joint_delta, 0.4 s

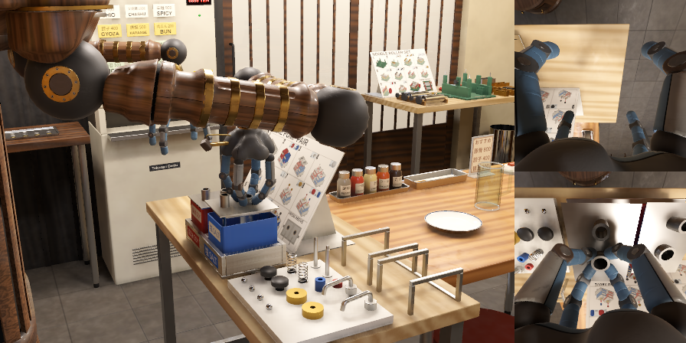R joints 18 79 -92 111 81 -89 49, 521 93 154, -4 4 -100, 71 71 0, 26, tips 0 -22 179, 23 0 178, 0 24 179, -23 0 179. L joints 94 87 -93 116 86 -88 -23, 498 570 194, 1 -1 -100, -70 71 -1, 176, tips 0 98 179, 97 0 179, 0 -98 179, -98 0 179. Torso joints 322. Base. Camera -26 -1191 639, 39 87 -29, 91 -42 -2

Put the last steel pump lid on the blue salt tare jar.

R502488491494493506488485t500522487i471500481m499468479r531500480 L500500500500500500500501t500500500i500500500m501499500r500501500 B500500500
